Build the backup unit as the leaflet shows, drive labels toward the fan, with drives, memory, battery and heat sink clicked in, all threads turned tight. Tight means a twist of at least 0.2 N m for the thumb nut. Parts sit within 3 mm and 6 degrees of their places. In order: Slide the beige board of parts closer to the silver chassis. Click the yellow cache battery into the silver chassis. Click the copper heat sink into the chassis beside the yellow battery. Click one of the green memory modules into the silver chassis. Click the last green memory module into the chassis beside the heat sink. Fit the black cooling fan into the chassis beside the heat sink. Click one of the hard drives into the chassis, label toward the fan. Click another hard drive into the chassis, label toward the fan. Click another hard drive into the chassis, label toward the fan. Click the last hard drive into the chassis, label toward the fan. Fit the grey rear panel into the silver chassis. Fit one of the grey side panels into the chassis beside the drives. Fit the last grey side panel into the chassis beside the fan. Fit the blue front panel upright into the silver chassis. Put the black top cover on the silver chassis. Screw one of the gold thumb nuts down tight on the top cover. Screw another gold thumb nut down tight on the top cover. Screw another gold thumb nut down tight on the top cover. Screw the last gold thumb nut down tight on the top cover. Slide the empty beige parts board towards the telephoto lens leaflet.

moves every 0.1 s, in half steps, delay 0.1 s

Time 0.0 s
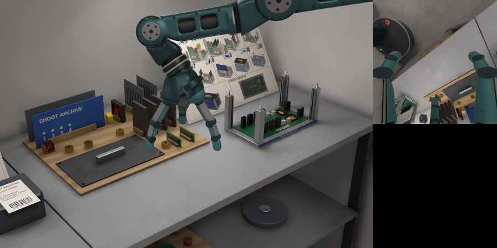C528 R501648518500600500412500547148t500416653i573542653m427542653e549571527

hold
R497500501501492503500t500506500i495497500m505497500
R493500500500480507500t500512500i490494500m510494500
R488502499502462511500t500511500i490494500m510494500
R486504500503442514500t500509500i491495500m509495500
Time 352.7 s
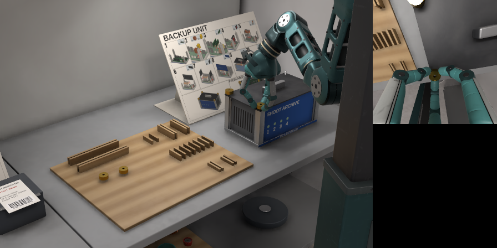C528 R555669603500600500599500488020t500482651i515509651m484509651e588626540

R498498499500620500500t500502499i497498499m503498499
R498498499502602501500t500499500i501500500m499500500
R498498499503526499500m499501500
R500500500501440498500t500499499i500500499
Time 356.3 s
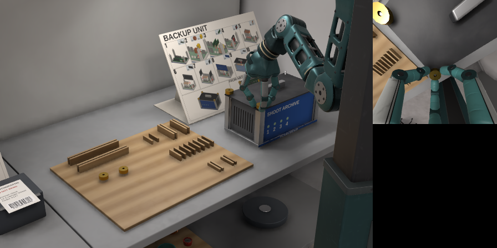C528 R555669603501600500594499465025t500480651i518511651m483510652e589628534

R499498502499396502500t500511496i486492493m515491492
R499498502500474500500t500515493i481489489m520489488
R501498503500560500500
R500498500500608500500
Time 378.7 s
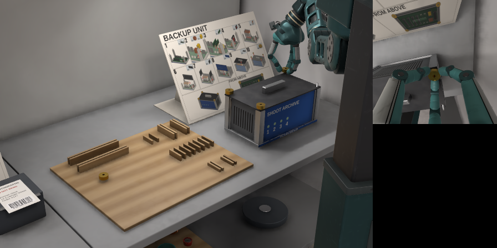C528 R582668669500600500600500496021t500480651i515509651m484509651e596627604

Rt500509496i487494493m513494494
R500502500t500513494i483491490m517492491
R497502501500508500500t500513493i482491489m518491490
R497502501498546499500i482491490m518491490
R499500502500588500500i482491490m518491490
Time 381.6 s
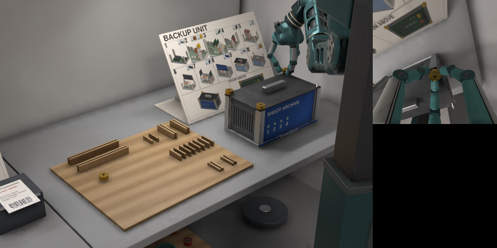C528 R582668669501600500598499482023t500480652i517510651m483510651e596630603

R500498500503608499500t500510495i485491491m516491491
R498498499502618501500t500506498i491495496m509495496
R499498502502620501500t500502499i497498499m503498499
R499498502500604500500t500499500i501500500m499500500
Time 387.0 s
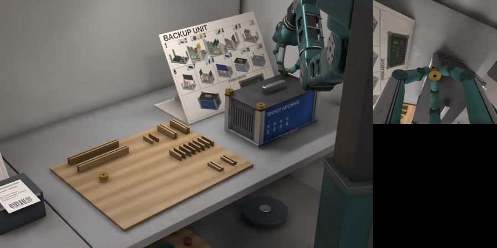C528 R582668668500600499540500409022t500480651i517510651m484509651e591643596

R500500500500410500500
R502500501500384500500
R502500501500380500500t500499501i499499500
R500500500500382500500t500505498i491495496m509495496
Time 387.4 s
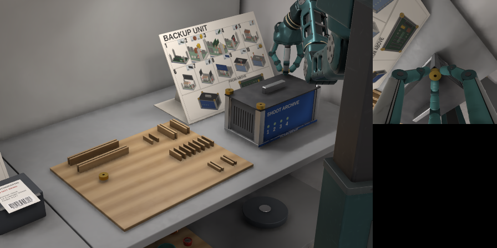C528 R582668668501600500584499446024t500480651i518511651m483510651e594639598

R500498500501432503500t500512495i483490491m517490491
R499498502501520503500t500514493i481489489m519489489
R499498502500590500500t500510496i484491492m515492493
R499498502500616500500t500511495i484490491m516491491
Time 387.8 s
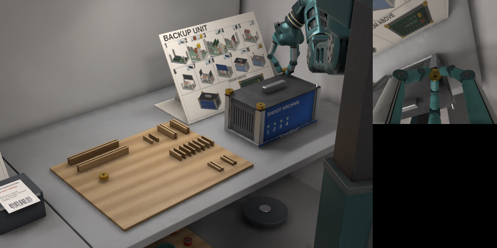C528 R582668668500600499590499457020t500481650i516509651m485509650e595636600

R498498499502620501500t500506498i492495496m509495496
R498498499501618498500t500500499i499500500m500500499
R499498502501570498500t500499500i501500500m499500500
R500500500501480498500
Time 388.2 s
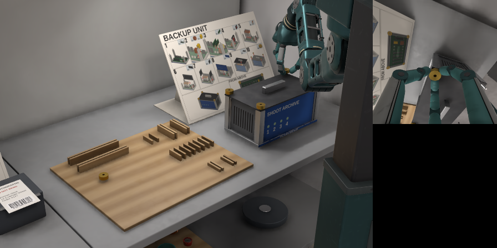C528 R582668668500600500541500409023t500480651i518510651m484509651e591644596

R501500498500410500500
R501500498500384500500
R502500501500382500500t500503499i494497498m504497498
R499500502500382500500t500509497i487492494m512493494
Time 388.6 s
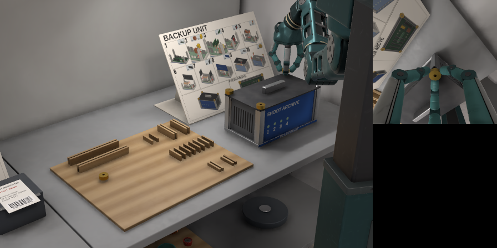C528 R582668668501600500584499446024t500480651i518511651m483510651e594640598

R499498502499430502500t500514493i481489489m519489489
R499498502501520503500t500513494i482490490
R500498500500590500500
R498498499500616500500t500510496i486492493m515491492
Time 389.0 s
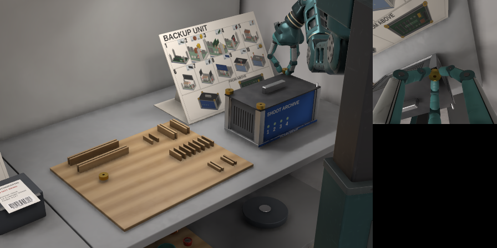C528 R582668668500600500590499457020t500482651i516509651m485509650e595636600

R498498499500620500500t500505498i493496497m507496497
R498498499503620499500t500501500i499500500m499500500
R497498501503570499500t500499500i500500499
R498500499501480498500i500500499
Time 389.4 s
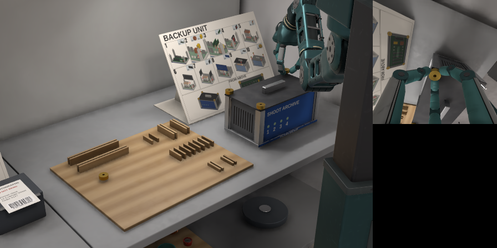C528 R582668668499600500539500408023t500481651i518510652m483510651e590644595

R500500500498410499500t500500499
R502500501500384500500
R502500501500382500500t500498501i502501501m497502502
R500500500500382500500t500504499i494497498m506497498
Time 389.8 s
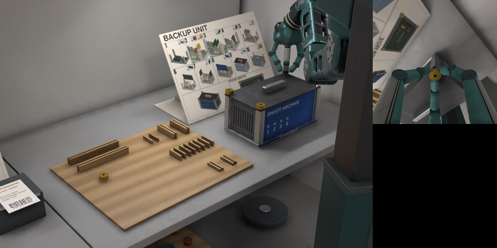C528 R582668668500600500584499446024t500480651i518511651m483510651e594639598

R500498500501432503500t500510496i486492493m514492493
R499498502501520503500t500515493i480489489m519489489
R500500500500590500500t500510496i484491492m515491492
R500498500500616500500t500507497i489494494m512493493
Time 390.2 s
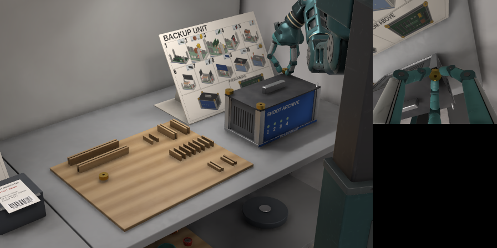C528 R582669668500600500594500466020t500482650i517510651m484509651e596632602

R500498500500618500500t500503498i494497497m506497497
R500498500501618498500t500501500i499500500m499500500
R498498499501570498500t500499500i501500500
R498498499500482500500
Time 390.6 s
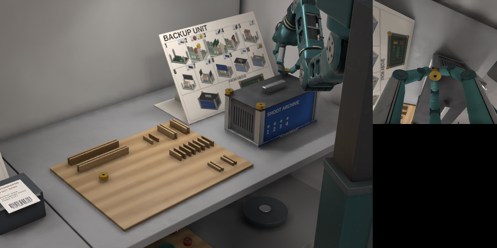C528 R582668669500600500539500408024t500481651i518511651m483510651e590644596

R501500498500410500500
R502500501500384500500
R502500501500380500500t500498501i501501501m499501501
R500500500499380502500t500504499i493496498m507496498
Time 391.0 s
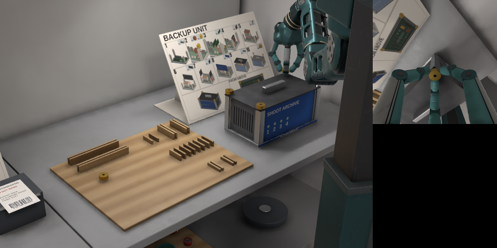C528 R582668669501600500584499446025t500480651i518511651m483510651e594640598

R498500499501432503500t500511496i486492493m515491493
R499498502501520503500t500515493i481489489m520489488
R500500500500590500500t500511495i485491492m516491491
R498498499500616500500t500509496i488493494m513492493
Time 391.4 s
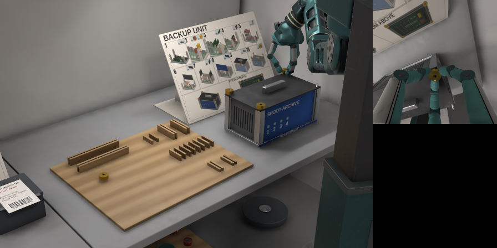C528 R582669668500600500594500467020t500482651i516509651m485509651e596632602

R498498499500620500500t500504498i494497497m507496497
R500498500500618500500t500501500i499500500m500500501
R500498500503594499500t500499500i501500500m499501500
R498498499503550499500t500499500m499501500
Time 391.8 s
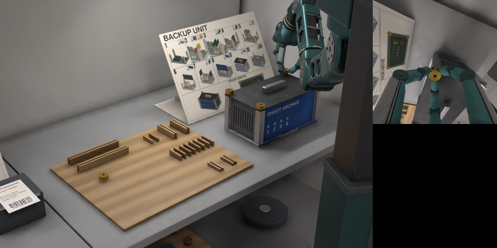C528 R582668669499600499540500408023t500481651i517510651m483510652e591643596

hold
Ri500500499
hold
R500500500498474499500
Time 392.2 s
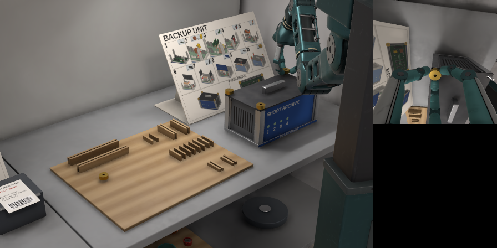C528 R582668668499600500527501404025t500480651i518511651m483510652e589645595

R500500500498430499500
R502500501500396500500
R502500501500384500500
R502500501500382500500m502499499
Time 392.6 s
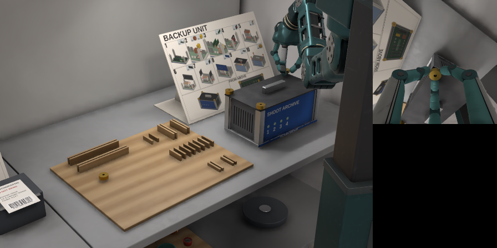C528 R582668668501600500578499438025t500479651i519511651m483510652e594640598

R500500500499382502500t500507498i491495497m511494495
R500498500501432503500t500513494i484491492m518489490
R499498502502520501500t500514493i482490490m519489488
R499498502500590500500t500510495i486492492m515491491
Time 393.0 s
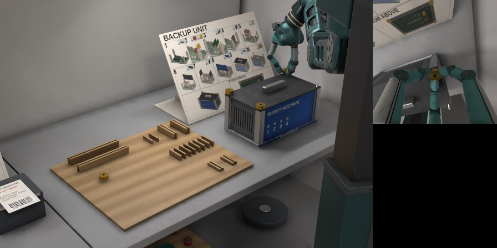C528 R582669668500600500598500482020t500482651i517510650m485509651e596630603

R499498502500616500500t500508496i489494494m513492493
R500498500502618501500t500504498i494497497m507496497
R500498500503618499500t500501500i499500500m500500501
Rt500499500i501500500m499500500
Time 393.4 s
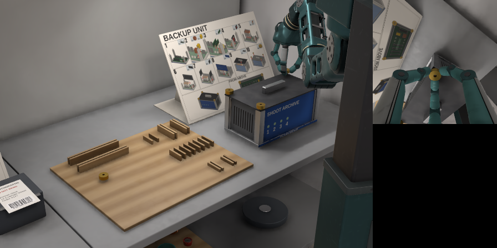C528 R582669668500600500548500412022t500481651i517510650m484509651e591644596

R500498500500480500500
R500500500498410499500m500500499
R500500500500384500500
R500500500500380500500t500502499i497498499m505497498
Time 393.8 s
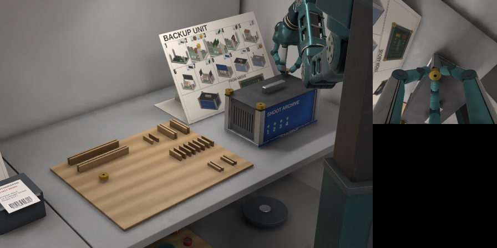C528 R582668668501600499571499429024t500480651i518511651m483510651e593642597

R500500500499380502500t500508497i490494495m512493494
R500498500501430503500t500514494i483490491m519489489
R500498500501520503500i482490491m519489489
R500500500500590500500i483490491
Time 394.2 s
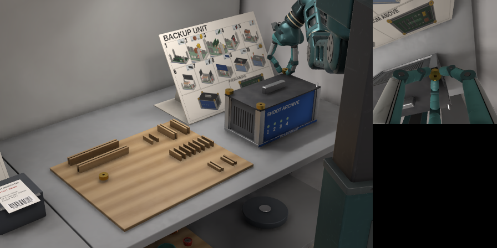C528 R582669668500600500599500483020t500482650i516509650m485509651e596630603

R498498499500616500500t500510495i487492493m516491491
R498498499500618500500t500505498i493496497m508495496
R500500500500618500500t500501500i499500500m499500500
Rt500499500i501500500
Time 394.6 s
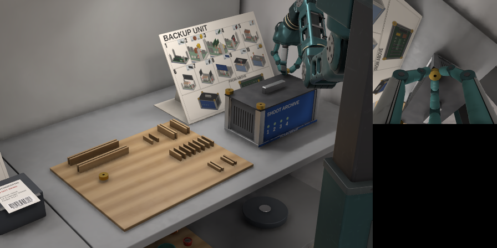C528 R582668668500600499557500418021t500481651i517510651m484509651e593642597

R498500499501482498500m499500500
R498500499501410498500
R500500500500384500500
R502500501499380502500i498499499m502499499
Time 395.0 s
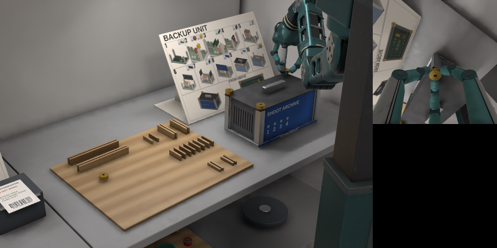C528 R582668668501600500578499437024t500480651i518511651m483510651e594640598

R500500500499380502500t500507498i490494496m510494495
R500498500501430503500t500513494i483490491m518490490
R499498502502520501500t500514493i482489490m519489489
R499498502500590500500t500510495i486492492m515491492
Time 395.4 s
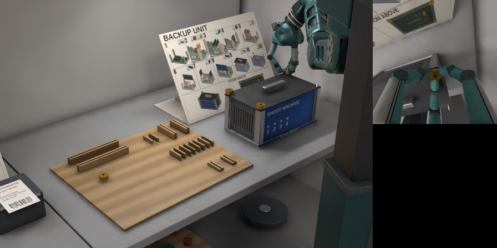C528 R582669668500600500599500483020t500482651i516510650m485509651e596630603

R499498502500618500500t500507497i489494495m512493494
R500498500500620500500t500504499i494497498m506497498
R498498499501620498500t500501500i499500500m501500500
R497498501503568499500t500500499i501500500m499500500
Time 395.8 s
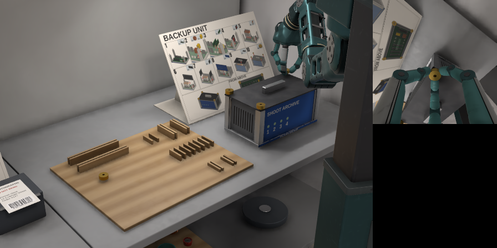C528 R582668668500600499557499418021t500481651i517510651m484509651e593642597

R500500500503480499500t500500499
R501500498500410500500m500500499
R502500501498384499500
R502500501500380500500t500501500i497498499m504498499
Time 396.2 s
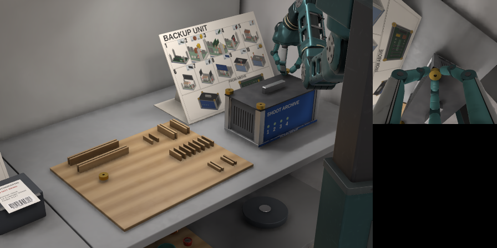C528 R582668668501600500578499438024t500480651i518511651m483510651e594640598

R500500500499382502500t500507498i489494495m511494495
Rt500512495i483490491m518489490
R500498500499520502500t500513494i482489490m519489489
R500498500500590500500t500510495i485491492m516491491
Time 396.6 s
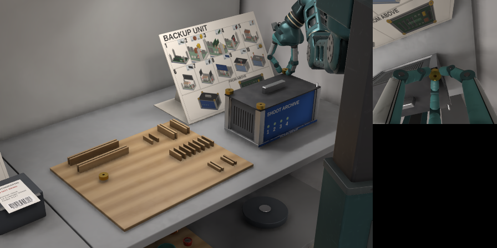C528 R582669668501600500599499483020t500482651i516509651m484509651e596630603

R498498499500616500500t500507497i489494495m512493494
R498498499502620501500t500504498i495497497m506496497
R498500499502620501500t500501500i499500500m501500500
R498498499501570498500t500499500i501500500m499500500
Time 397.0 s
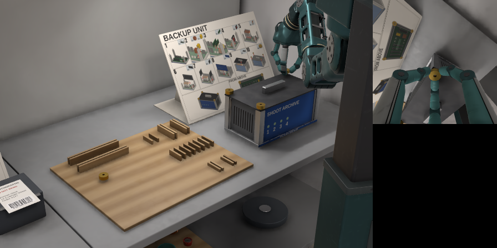C528 R582669668499600500548500412022t500481651i517510651m484509651e591644596

R498500499501480498500
R500500500498410499500
R502500501500384500500
R502500501500380500500i497498499m503498499
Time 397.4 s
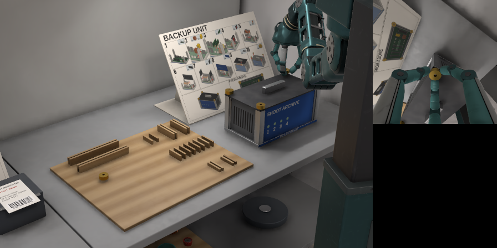C528 R582668668501600500571499430024t500480651i519511652m483510651e592642597

R500500500499380502500t500507497i489494495m511494495
R500498500499432502500t500513494i482489490m519489490
R499498502501520503500t500514494i481489489m519489489
R499498502500590500500t500510496i485491492m515491492
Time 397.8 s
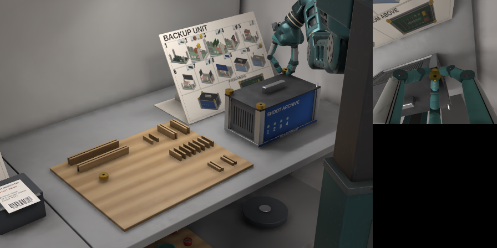C528 R582669668500600500598499482020t500481650i516509651m485509651e596630603

R497498501500616500500t500512495i484491491m517490490
R497498501501620498500t500506498i491495496m509495496
R498498499503618499500t500500499i499500500m501500500
R499498502503594499500t500499500i501500500m499500500
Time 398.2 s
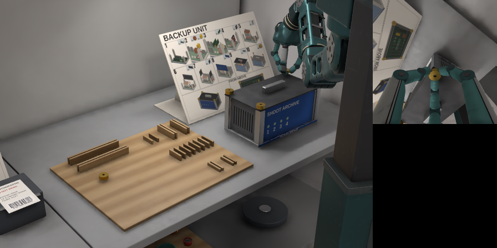C528 R582669668500600499548500412021t500481651i517510651m484509651e591644596

R499498502503550499500
R500500500500516500500m500500499
hold
hold
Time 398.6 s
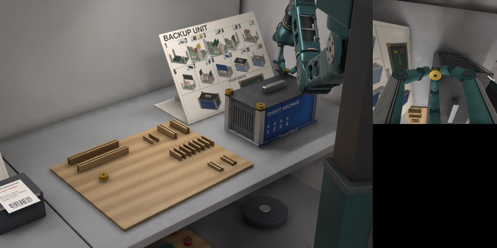C528 R582668669499600500527500404024t500480651i518511652m483510651e589645595

R500500500499454497500i498499499
R498500499499406497500t500500499
R500500500500382500500
R502500501499382502500t500497502i501501501m500500502
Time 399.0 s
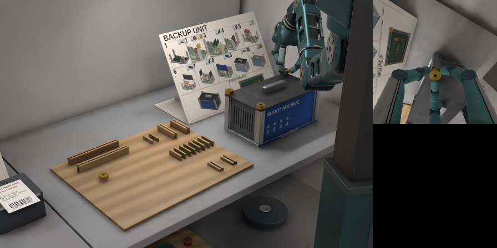C528 R582669668501600500571499430024t500480650i519511651m483510651e593641598

R502500501499382502500t500500501i497498499m502499500
R499498502501396503500t500507498i489494495m510494495
R499498502501474503500t500515493i481489489m518490489
R500498500502560501500t500514493i481489489m519489488
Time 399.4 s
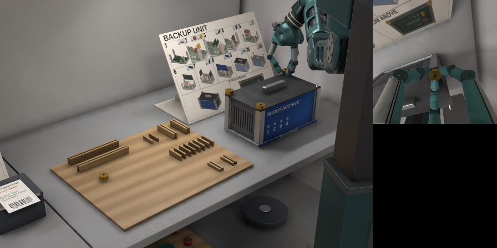C528 R582669668500600500599500487022t500481651i517510651m484509651e596631602

R498498499501610498500t500512494
R498498499500618500500t500509496i487492493m514492493
R498498499500620500500t500503499i495497498m504497498
R500498500503604499500t500499500i501500500m499500500
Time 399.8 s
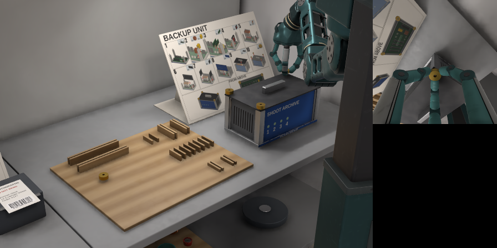C528 R582669668500600499565500424020t500482651i516509651m485509651e594641598

R500498500501528498500t500499500m499501500
R498498499501440498500
R500500500500392500500
R502500501500382500500t500497501i502501501m500500501
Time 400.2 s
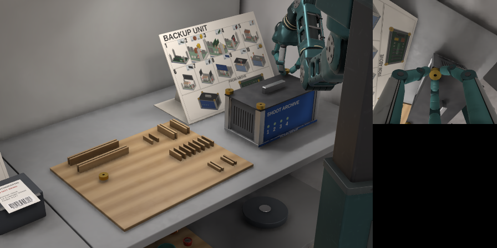C528 R582668668501600500571499430024t500480651i519511651m483510651e593641597

R502500501500382500500t500503499i494497498m505497498
R499500502499396502500t500509496i486492493m513492493
R499500502501474503500t500515493i480488488m519489488
R499498502502558501500i481489489
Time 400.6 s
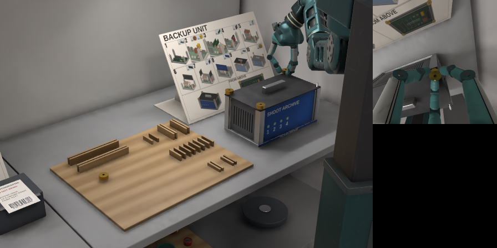C528 R582669668500600499598500482021t500482650i516510651m484509651e596630603

R500498500500608500500
R498498499500620500500t500509496i487493493m514492493
R498498499501620498500t500503499i495497498m505497498
R498498499503604499500t500499500i501500500m499500500
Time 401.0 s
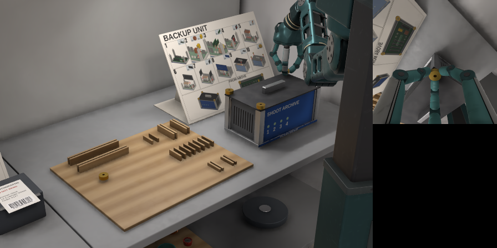C528 R582669668500600499565499424020t500482650i516509651m485509651e594640598

R500498500503526499500
R500500500500442500500
R502500501498392499500
R502500501500382500500t500499501i499499500m501500500
